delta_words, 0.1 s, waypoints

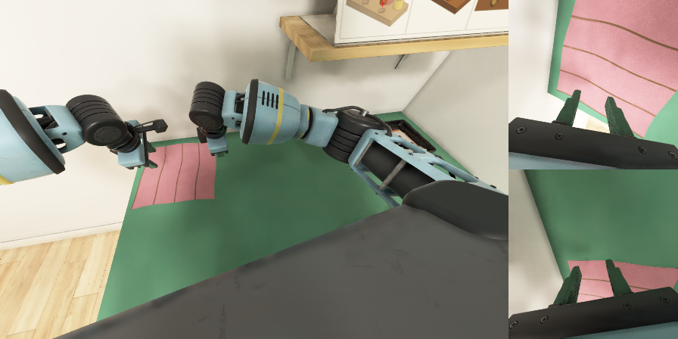R -114 403 378, -10 94 34, 24 35 -91, 42. L -314 400 333, -10 93 35, 23 36 -90, 42. Base. Head -19 54. Camera 483, 0 81 58, 100 0 0

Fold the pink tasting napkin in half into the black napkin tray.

R left 33 down 15 near 17 tipnear 12 cw 5 tipright 3 L left 37 down 16 near 5 tipnear 12 cw 5 tipright 3 B500500500 E500499
